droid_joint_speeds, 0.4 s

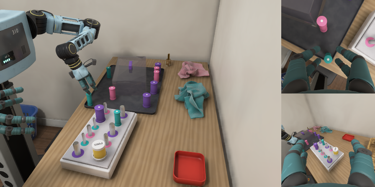R joints -10 41 44 121 -70 78 -122, 426 -320 323, 60 76 -26, 74 -65 -17, 112, tips 19 -66 131, 19 66 131, -19 66 131, -19 -66 131. L joints 69 48 -89 138 -129 102 30, 361 161 107, 32 20 -93, 54 -84 0, 38, tips 19 27 131, 19 -27 131, -19 -27 131, -19 27 131. Torso joints 701. Base. Camera 864 -713 682, -23 82 -53, 96 27 -1

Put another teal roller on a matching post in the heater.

[0.00, 0.00, 0.00, 0.00, 0.00, 0.00, 0.00, 0.00, 0.000, 0.000, 0.000, 0.000, 0.000, 0.000, 0.000, 0.000, 0.000, 0.000, 0.000, 0.000, -0.09, -0.01, -0.11, -0.07, -0.17, -0.10, 0.00, 0.71, 0.000, -0.010, -0.001, 0.000, 0.012, -0.002, 0.000, 0.010, -0.003, 0.000, -0.011, -0.002, 0.000, 0.000, 0.000, 0.000]
